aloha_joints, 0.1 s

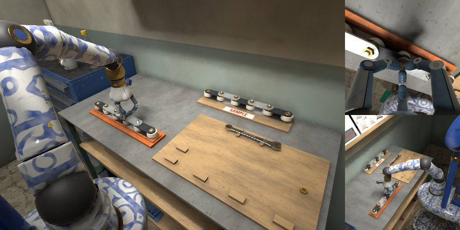R joints -77 35 -53 102 32 60 105, 423 278 63, 0 0 -100, -6 -100 -1, 11, tips 0 -13 132, 12 7 132, -12 7 133. Torso joints 474. Base. Camera 29 -342 542, 61 54 -58, 63 -78 -7
[-1.338, 0.603, -0.926, 1.772, 0.554, 1.044, 1.841, 0.08, 0.000, -0.013, 0.132, 0.012, 0.007, 0.132, -0.012, 0.007, 0.133, 0.474, 0.000, 0.000, 0.000]

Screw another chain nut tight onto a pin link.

[-1.402, 0.655, -1.026, 1.771, 0.632, 1.078, 2.240, 0.00, 0.000, -0.009, 0.128, 0.004, 0.001, 0.127, -0.003, 0.002, 0.126, 0.474, 0.000, 0.000, 0.000]
